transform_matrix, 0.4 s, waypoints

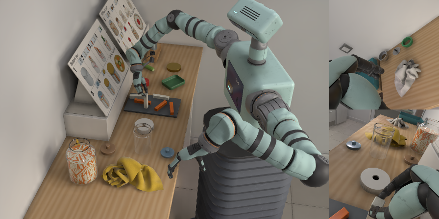R 359 -427 103, -41 25 -88, 52 86 0, 6, tips 13 26 105, 13 53 105, 5 37 61. L 356 433 434, 0 0 -100, -100 0 0, 81, tips 13 10 103, 18 -89 104, 3 -90 105. Base. Camera 600 1329 1383, -15 -78 -61, -98 18 2
right matrix: -0.751 0.518 -0.410 0.359 0.456 0.856 0.246 -0.427 0.478 -0.002 -0.879 0.103; gripper: 0.006; thumb: 0.013 0.026 0.105; index: 0.013 0.053 0.105; middle: 0.005 0.037 0.061
left matrix: -0.001 -1.000 0.002 0.356 -1.000 0.001 0.000 0.433 0.000 -0.002 -1.000 0.434; gripper: 0.081; thumb: 0.013 0.010 0.103; index: 0.018 -0.089 0.104; middle: 0.003 -0.090 0.105
base: 0.000 0.000 0.000

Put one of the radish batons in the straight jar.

right matrix: -0.698 0.567 -0.437 0.376 0.480 0.824 0.301 -0.385 0.531 0.001 -0.847 0.149; gripper: 0.003; thumb: 0.013 0.029 0.104; index: 0.013 0.051 0.105; middle: 0.005 0.037 0.060
